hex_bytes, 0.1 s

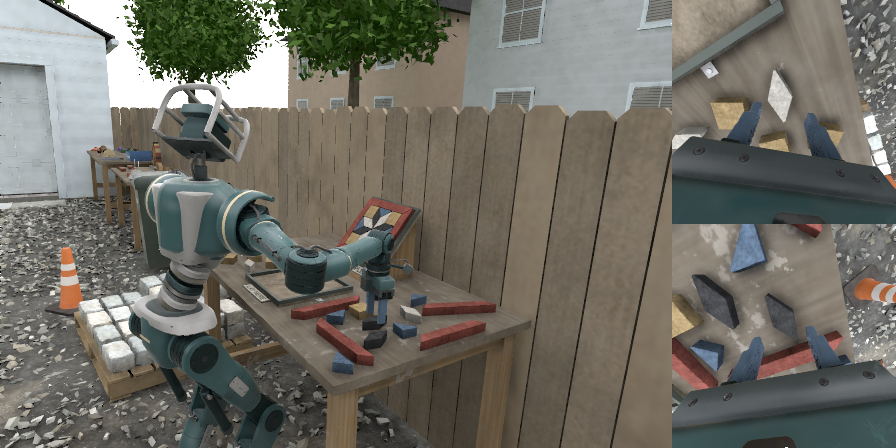R 129 527 1164, 0 100 1, 38 1 -93, 58. L -346 528 1775, 1 100 -1, -99 1 12, 59. Base. Camera 623, 1 23 97, 100 -3 0

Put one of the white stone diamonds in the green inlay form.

7F27F888E80080080078F7F57E488E800800800778800800800
